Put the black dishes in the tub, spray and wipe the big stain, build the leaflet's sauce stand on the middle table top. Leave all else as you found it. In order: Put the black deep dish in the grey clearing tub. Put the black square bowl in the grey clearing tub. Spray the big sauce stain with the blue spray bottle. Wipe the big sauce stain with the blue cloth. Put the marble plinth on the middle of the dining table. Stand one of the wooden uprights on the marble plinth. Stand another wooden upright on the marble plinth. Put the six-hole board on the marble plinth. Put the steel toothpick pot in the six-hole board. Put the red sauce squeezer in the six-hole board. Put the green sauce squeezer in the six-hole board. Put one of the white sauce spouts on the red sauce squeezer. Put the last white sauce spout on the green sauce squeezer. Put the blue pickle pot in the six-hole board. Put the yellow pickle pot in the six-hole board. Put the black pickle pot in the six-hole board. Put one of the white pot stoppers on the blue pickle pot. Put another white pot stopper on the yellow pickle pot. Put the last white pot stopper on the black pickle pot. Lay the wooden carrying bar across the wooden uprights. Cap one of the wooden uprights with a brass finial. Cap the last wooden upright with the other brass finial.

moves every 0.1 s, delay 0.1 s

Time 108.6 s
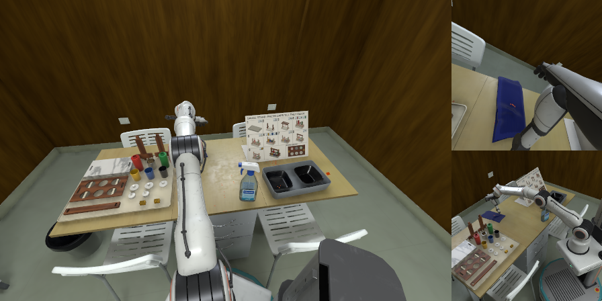C540 R453670492500600500513500599137t521447649i530685647m505685648r482686643l456680616e476590358 E432539

hold
hold
hold
hold
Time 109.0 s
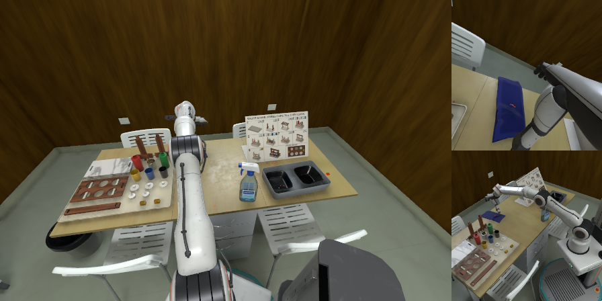C540 R452670492500600500513500599137t521447649i530685647m505685648r482686643l456680616e476590358 E432539

hold
hold
hold
hold
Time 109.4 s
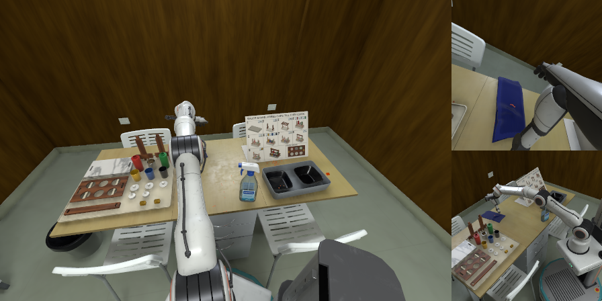C540 R452670492500600500513500599137t521447649i530685647m505685648r482686643l456680616e476590358 E432539

hold
hold
hold
hold
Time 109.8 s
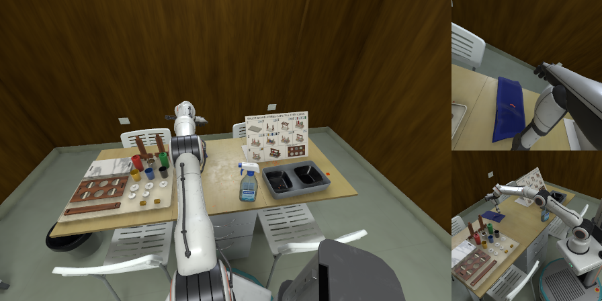C540 R452670492500600500513500599137t521447649i530685647m505685648r482686643l456680616e476590358 E432539

hold
R492494487500502500500t500505503i500495505m500496505r500495505l502496506
R483489475501503500500t500510508i500490511m500490511r500490511l503491511
R474484465501504500500t500512512i500488512m500489512r500488512l504489512
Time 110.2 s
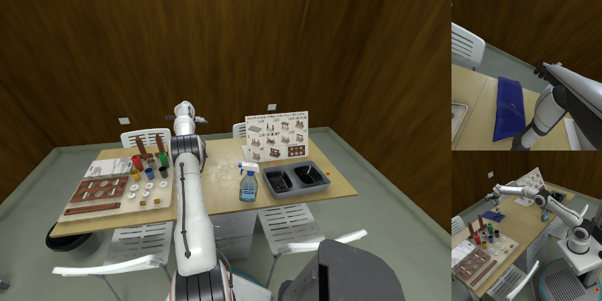C540 R451670489499600500515500599137t521448650i530684648m505684649r482685644l456679617e475588356 E432539

R471485460500505500500t500512511i500488512m500488512r500488512l503490510
R469486458500504499500t500510508i500487511m500488511r500487511l502491509
R468487457499503499500t500510506i500488510m500487510r500488510l501493507
R467488457i500487509m500487509r500487509l500492507
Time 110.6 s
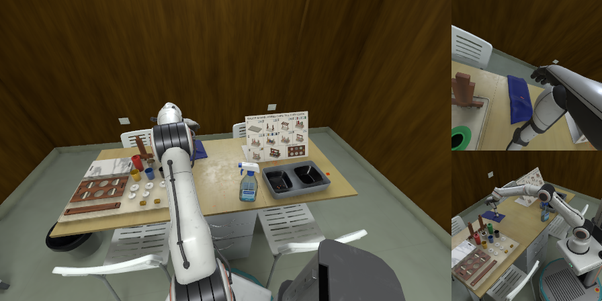C540 R439664474499600502521498598137t521463663i530669664m505670665r482670659l460666631e470571345 E432539

R467490457499501500500i500494504m500494504r500494504l500490508
R466492457499500500500t500502501i500494503m500495503r500495503l500496504
R466494458t500502501l500496503
R466497458499497499500t500504502
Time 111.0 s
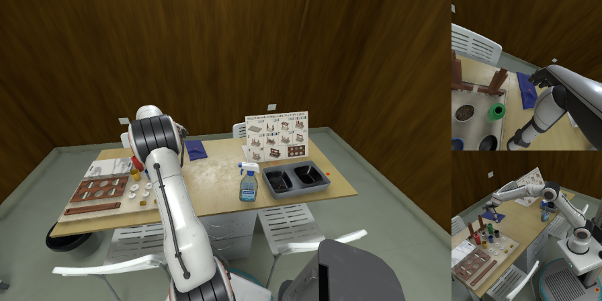C540 R424659455499600503523498597137t521471667i530657672m505658673r482659667l460656640e466560333 E432539

R465499458499495499500m500499501r500499501
R464501459499494500500t500506501i500495502m500497501
R463503460499493500500t500502501i500500501m500499500
R463505460499492500500t500504502i501500500m500498500
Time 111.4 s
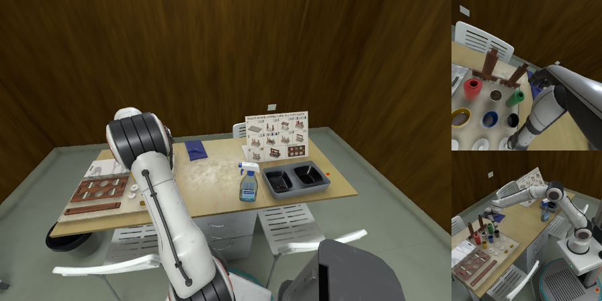C540 R409659438500600503517497599137t521476669i530654673m505655675r482657669l461651643e462555324 E432539

R463506461498491500500t500512504i500497501m500497501
R462508462498489500500t501500501i500501499m500501500
R462509464499489501500t500503501i500497501m500499500
R461510464499488501500t500493499i500503499m500503499
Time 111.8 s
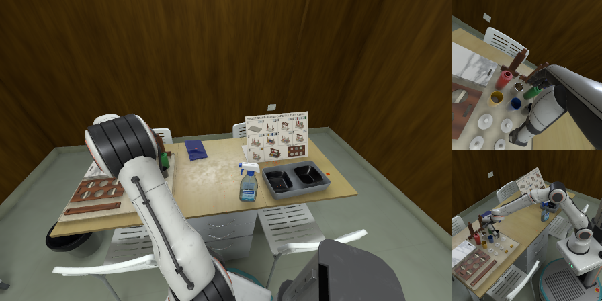C540 R393662421501600502503498600137t521484673i530652674m505653675r482657669l461651643e458553317 E432539

R461511465499487500500
R461512466499487500500t500496499
R461512466499486501500
R460511467500486501500
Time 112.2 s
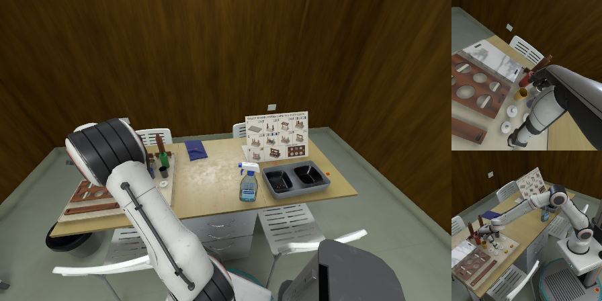C540 R375668405501600502484498599137t521478672i530654673m505655674r482657669l461651643e453553313 E432539

R460511468500486500500
R459512469499485500500
R458511470499485501500
R457511470499486501500
